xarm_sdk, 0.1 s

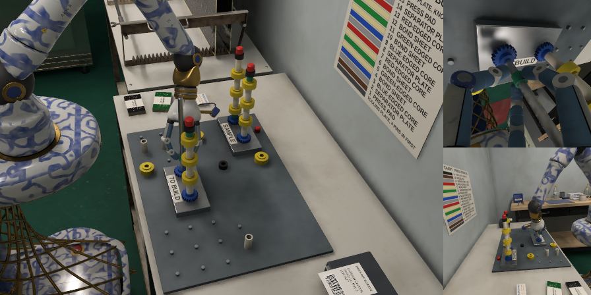R 435 -35 99, -15 -50 -85, -24 -82 52, 19, tips 0 -20 146, 13 8 146, -15 8 146. Base. Camera 313 -898 913, 19 72 -67, 97 -22 4
arm.set_servo_cartesian([435.4, -35.4, 99.2, 148.7, 0.2, -16.3])
arm.set_gripper_position(112)
arm.move_thumb(0.0, -19.6, 145.7)
arm.move_index(13.5, 7.9, 145.6)
arm.move_middle(-14.8, 7.8, 145.6)
base.move(0.0, 0.0, 0.0)

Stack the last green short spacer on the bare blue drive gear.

arm.set_servo_cartesian([436.2, -34.4, 81.0, 149.0, 0.0, -16.2])
arm.set_gripper_position(22)
arm.move_thumb(0.0, -19.8, 145.8)
arm.move_index(4.9, 4.1, 141.7)
arm.move_middle(-5.7, 4.7, 141.1)
base.move(0.0, -0.1, 0.0)
